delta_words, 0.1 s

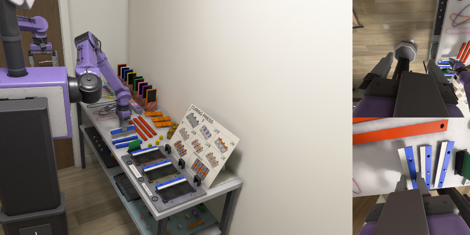R -231 874 1432, 0 100 0, 56 0 -83, 28. L -644 549 1445, 0 100 0, 95 0 32, 94. Base. Camera 923, 4 48 88, 100 -9 0

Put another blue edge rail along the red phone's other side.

R right 28 up 37 near 34 tipaway 0 close 28 L right 0 tipaway 0 B500500500
